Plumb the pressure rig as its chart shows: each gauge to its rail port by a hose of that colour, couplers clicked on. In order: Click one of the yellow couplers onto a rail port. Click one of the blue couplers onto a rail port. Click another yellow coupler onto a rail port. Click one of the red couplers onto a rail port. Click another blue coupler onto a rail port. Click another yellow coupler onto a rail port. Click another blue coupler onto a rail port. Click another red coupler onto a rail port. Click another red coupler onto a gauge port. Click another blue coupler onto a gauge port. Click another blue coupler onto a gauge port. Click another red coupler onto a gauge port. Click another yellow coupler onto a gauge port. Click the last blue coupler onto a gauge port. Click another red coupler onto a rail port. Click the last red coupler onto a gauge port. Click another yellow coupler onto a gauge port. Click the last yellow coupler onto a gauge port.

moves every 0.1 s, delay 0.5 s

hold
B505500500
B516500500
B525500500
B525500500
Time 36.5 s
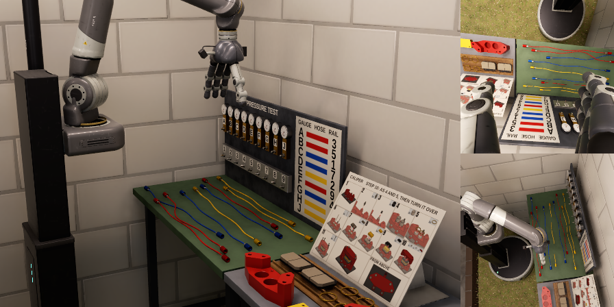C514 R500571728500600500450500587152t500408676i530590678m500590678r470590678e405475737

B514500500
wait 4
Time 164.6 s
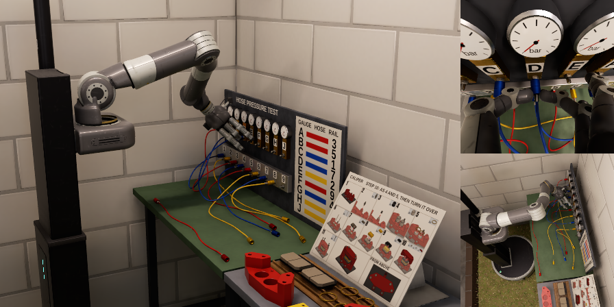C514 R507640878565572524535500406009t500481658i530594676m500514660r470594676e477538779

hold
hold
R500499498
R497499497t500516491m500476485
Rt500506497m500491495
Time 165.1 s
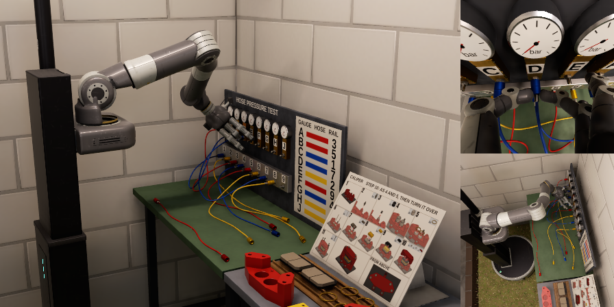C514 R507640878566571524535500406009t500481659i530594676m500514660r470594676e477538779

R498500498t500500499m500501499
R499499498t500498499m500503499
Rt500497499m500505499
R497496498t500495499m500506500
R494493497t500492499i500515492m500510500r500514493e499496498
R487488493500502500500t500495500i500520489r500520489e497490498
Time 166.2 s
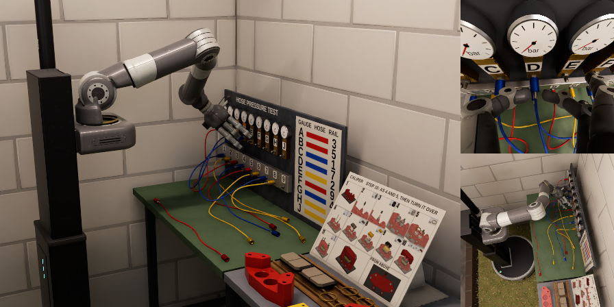C514 R505638876566571524534500406020t500476658i530597675m500519660r470597675e476536778

R515515454498518501500i500504496r500502498e501499496
R518516454498518501500i500502498e503502495
R518517454498518500500e504504494
R518517454498518500500e504505494
R519516454498518501500e505505491
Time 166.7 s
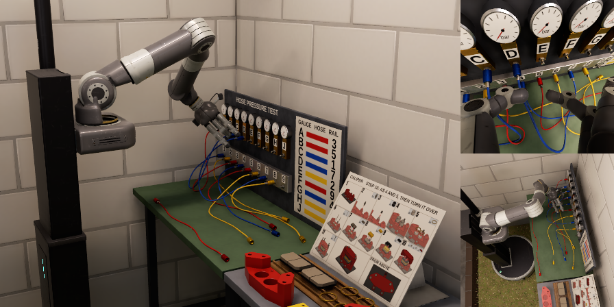C514 R497634865569571513519500402028t500473658i530622660m500525660r470621660e472527778

R519516454498518501500e505505491
R519517454498518501500e506508491
R519517454498518500500e507510490
R518516454498517500500e507510489
R519516454498517501500e507510488
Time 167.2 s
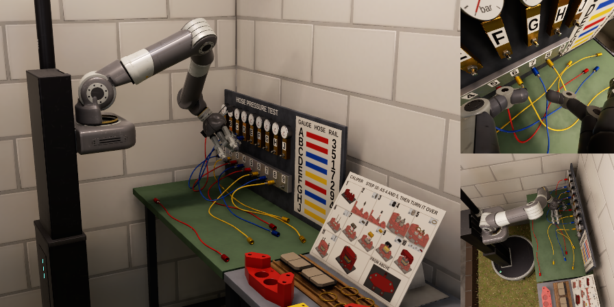C514 R506643839569572487485497401028t500473658i530625657m500525660r470624657e474528774

R519516454498517501500e508513486
R519517455499517501500e508515486
R519519456499518500500e508517488
R518523458498518500500e509523490
R515530465499517501500
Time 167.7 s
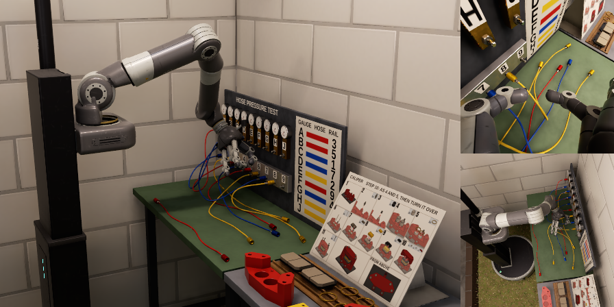C514 R519653810558572461449494414028t500473658i530625657m500525660r470624657e478533768

R512537472499516501500
R508542482499515500500
R505543491499512500500e505544509
R502534497500508500500e503536506
R500522499500505500500
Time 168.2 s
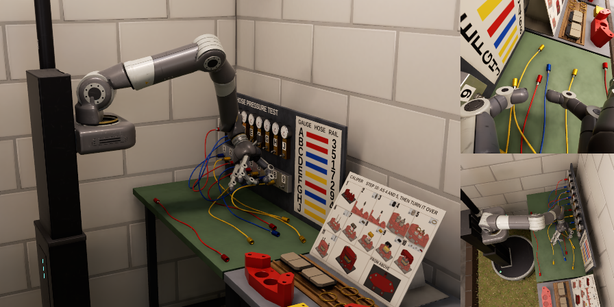C514 R530664785540571442423491437028t500473658i530625657m500525660r470624657e483542761

R500510500
hold
hold
hold
R502505495
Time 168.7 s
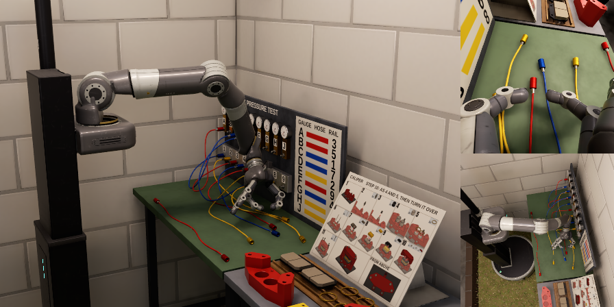C514 R534686776522570432410489459028t500473658i530625657m500525660r470624657e486564765

R504511491
R505516488501499500500
R505519488t500504500m500496500
R504516492t500505500m500495500
R502510496t500505500m500495500
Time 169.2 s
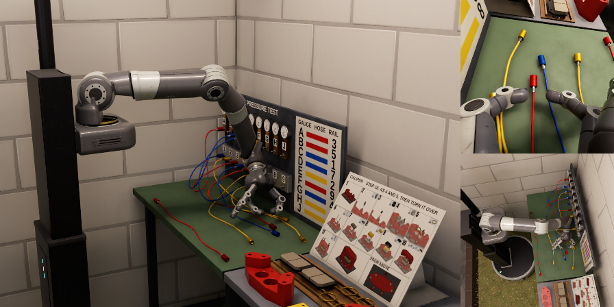C514 R534688775521570432409489460028t500473658i530625657m500525660r470624657e486566766

R501504499t500504500m500495500
R500502499500500500500t500503500m500495500
Rt500503500m500495500
Rt500503500m500495500
Rt500504500m500495500
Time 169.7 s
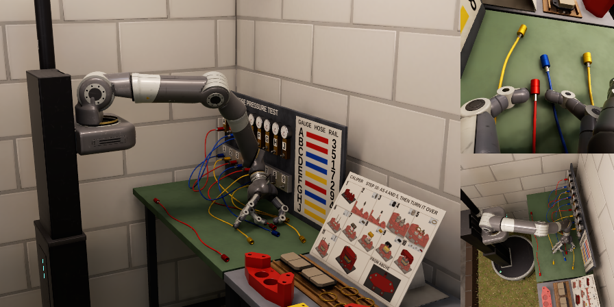C514 R537696770521571433409489460024t500475658i530625657m500522660r470624657e487572764

Rt500500499m500499499
Rt500503498i500498502m500494497r500497503
Rt500503498i500496504r500495505
Ri500495504r500494505
R500496499i500497502r500496504
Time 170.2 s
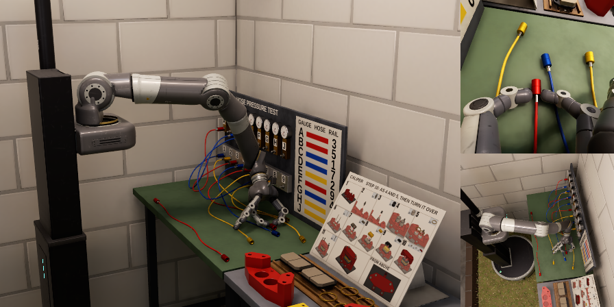C514 R537697770521571432409488460012t500480658i530625657m500515660r470625656e486574764

R500489499m500495498e502489494
R499477499t500504498i500498502m500494497r500499501
R498466499
R496457499t500505497i500496503m500492496r500500499e499463490
R493453498500499500500t500506497i500498501r500499500e497458488
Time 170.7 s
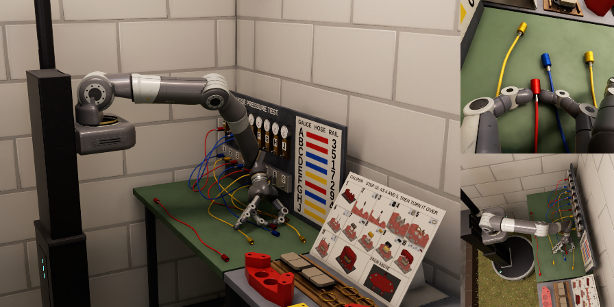C514 R537697770521571432409488460010t500480658i530621660m500514660r470624657e486574764

R486454498500497500500i500499500m500491496e494455489
R478458500500495500500t500507496i500497502m500490495r500502499e491455490
R467467503500491500500e489458492
R457478504500487500500t500508496i500496503m500488494r500503497e489464496
R451489505500485500500e490472500
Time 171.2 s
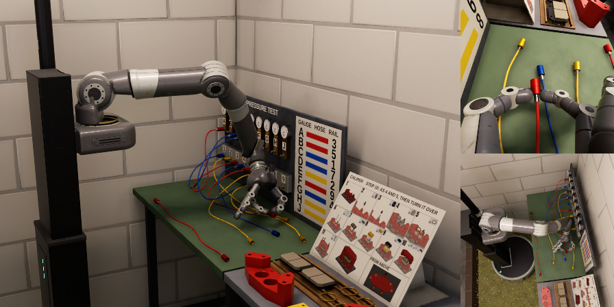C514 R536685769522571433409489459010t500480658i530619662m500513660r470620661e487560760

R450495507500484500500t500509495i500498502m500487492r500497502e492480504
R449498510500483500500i500498502m500486492r500494504e493486510
R451498514500483499500e494490515
R455496520500484499500t500510494m500485491r500495504e494492522
R459494527500485500500e494495527
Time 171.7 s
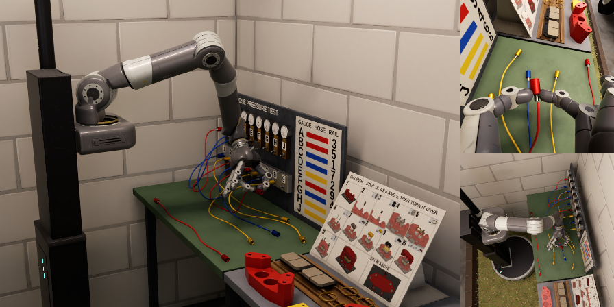C514 R521663770533571438417491445010t500481658i530614666m500513660r470617663e482536754

R465492535500486500500t500511494m500483490r500497502e493496530
R472491540501488500500t500512493r500499501e491496531
R476489543501489500500m500482489r500499500e490496530
R477489544500489500500t500513493i500499500m500481489r500499501e489496531
R478489544500489500500e487496530
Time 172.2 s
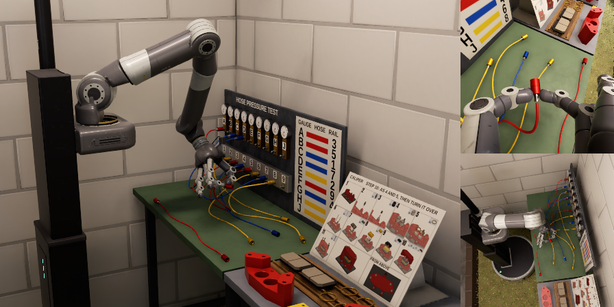C514 R497661775551571451437493423009t500481659i530611668m500513660r470612667e477528760

R478489545501489500500t500514492i500498501m500480488r500498501e487496527
R478489545501490500500i500495503m500479487r500499500e487497526
R479489544501490500500e486497525
R479489544501490500500t500515491i500495503m500478486r500498501e486498524
R479488545501490500500t500515490i500496502m500477485r500495502e486499522
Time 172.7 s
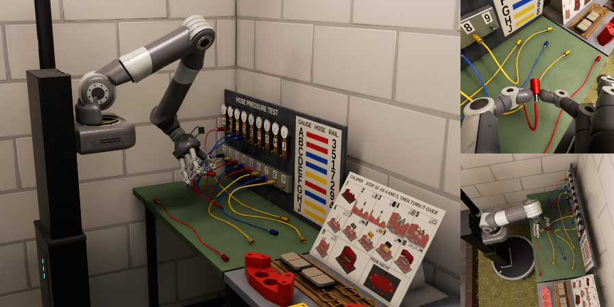C514 R479655796562571467458494409009t500481659i530611668m500513660r470609669e472525777

R478489545501490500500e486500521
R479489545501490500500t500516490i500497501m500476484r500496502e487502520
R479489544501491500500e487502520
R479490545501491500500t500517489i500498501m500475483r500498502e488503519
R479490545501490500500e488504518
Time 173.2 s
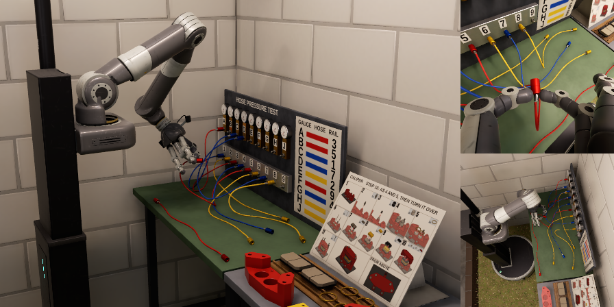C514 R465649823568571483480496402009t500481659i530605671m500513660r470607670e463523792

R480489545501490500500t500518488i500498501m500474482r500497502e488504516
R486489545502490500500e492506512
R493489545502490500500t500519488i500497501m500472481r500498501e498508508
R507489543501490500500e506509501
R521490540501489500500t500520487i500498502m500471480r500498501e514511493
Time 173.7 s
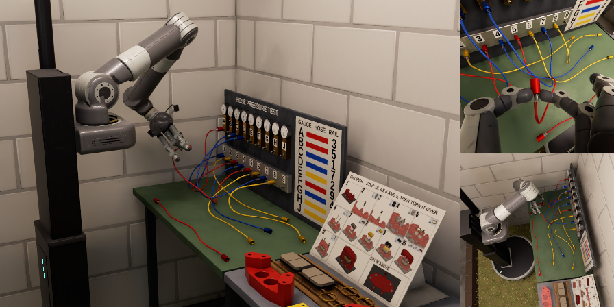C514 R452643848570571496498496400009t500481659i530601673m500513660r470602673e455524803

R533491534502490501500e521512485
R540492530502491501500t500520486i500498501m500471479r500497501e524513481
R543493527502491500500e523514480
R544495526502491500500e522516481
R543500525502492500500e519517484
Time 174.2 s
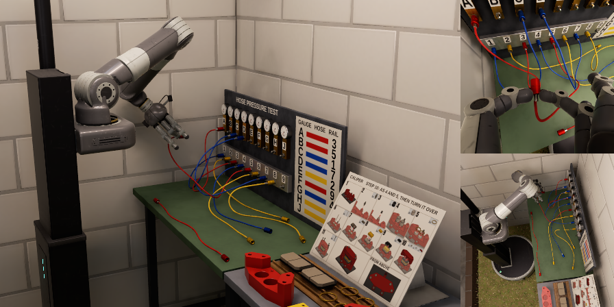C514 R444637871570571509515498401009t500481659i530598674m500513660r470599675e452528810

R543505523502493500500i500499501r500499500e516520488
R538512520501495500500e513523493
R533517516501497500500e510523497
R524516511e507519498
R515512506
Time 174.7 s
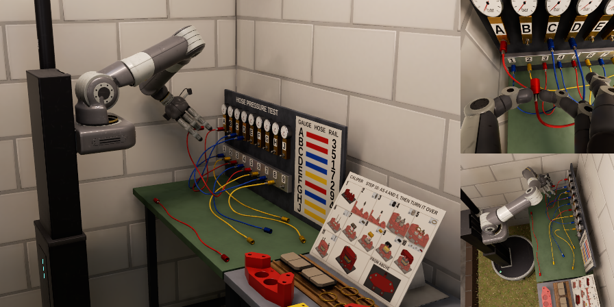C514 R465633892566571522533499406009t500481659i530595676m500513661r470596676e463536802

R507506502501499500500
hold
hold
R500500499
hold
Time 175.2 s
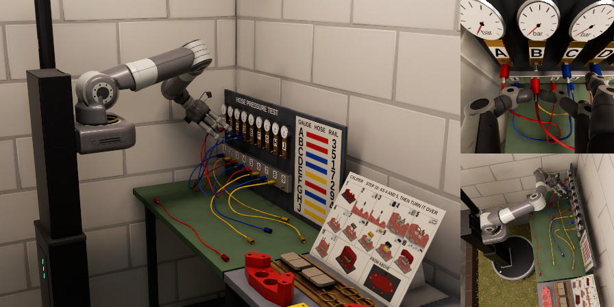C514 R484639904564572527540499408009t500481659i530595677m500513661r470595676e469548800

R503500500501502500500
R505500500501505499500
R506500501500504499500
R506500502
R507499503
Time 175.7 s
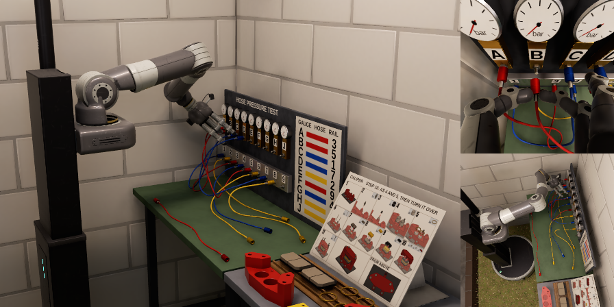C514 R486640904564571528541500409009t500481659i530595677m500513661r470595676e469549800

R508499503
R509499504
R511499504
R513499505
R515498506
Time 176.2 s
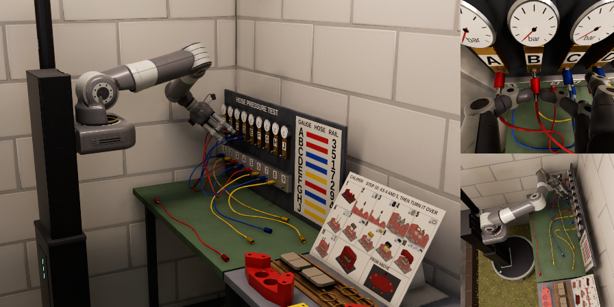C514 R488641905566571526536500407009t500481659i530595677m500513661r470595676e468550801

R514499505
hold
R508499502e502504499
R504499500
R503500500
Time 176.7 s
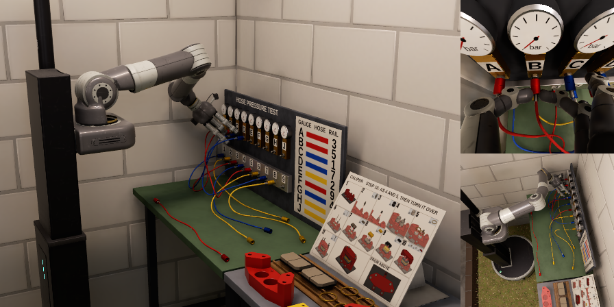C514 R491641907565571526536500407009t500481659i530595677m500513660r470595676e468551802

hold
hold
R501500498
R498500497t500515490m500477485
Rt500506497m500491496
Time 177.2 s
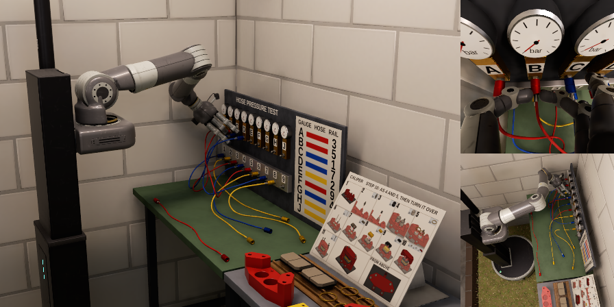C514 R492640907566571526537500407009t500481659i530594677m500513660r470595676e469551802

R499500498t500499500m500501500
R499499498t500498500m500502500
R499498498t500496499m500504499
R497494497t500495500m500506500
R493489494t500492499i500515492m500510500r500514493
